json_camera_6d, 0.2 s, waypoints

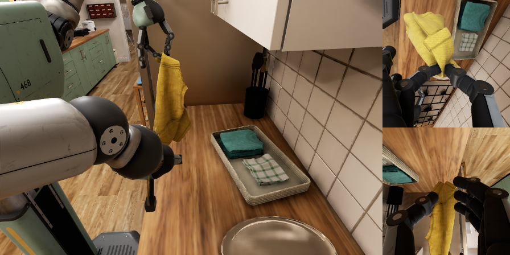R -81 91 516, -1 24 97, -99 12 -4, 23, tips 0 -21 145, 23 19 147, 0 19 146, -23 19 146. L -85 -237 647, 36 81 46, 90 -43 5, 0, tips 0 5 144, 23 -78 145, 0 -13 145, -23 -78 145. Base. Camera 1524, -4 -83 -55
{"right": {"position": [-0.081, 0.091, 0.516], "rotation": [0.122, 0.963, -0.242, -0.993, 0.116, -0.038], "gripper": 0.023, "thumb": [0.000, -0.021, 0.145], "index": [0.023, 0.019, 0.147], "middle": [0.000, 0.019, 0.146], "ring": [-0.023, 0.019, 0.146]}, "left": {"position": [-0.085, -0.237, 0.647], "rotation": [-0.243, -0.400, 0.884, 0.899, -0.434, 0.051], "gripper": 0.000, "thumb": [0.000, 0.005, 0.144], "index": [0.023, -0.078, 0.145], "middle": [0.000, -0.013, 0.145], "ring": [-0.023, -0.078, 0.145]}, "base": [0.000, 0.000, 0.000]}

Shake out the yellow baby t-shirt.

{"right": {"position": [-0.081, 0.091, 0.517], "rotation": [0.122, 0.963, -0.242, -0.993, 0.116, -0.038], "gripper": 0.023, "thumb": [0.000, -0.022, 0.145], "index": [0.023, 0.019, 0.146], "middle": [0.000, 0.020, 0.146], "ring": [-0.023, 0.019, 0.146]}, "left": {"position": [-0.085, -0.237, 0.649], "rotation": [-0.243, -0.400, 0.884, 0.899, -0.434, 0.051], "gripper": 0.000, "thumb": [0.000, -0.009, 0.136], "index": [0.023, -0.078, 0.145], "middle": [0.000, 0.011, 0.135], "ring": [-0.023, -0.078, 0.145]}, "base": [0.000, 0.000, 0.000]}
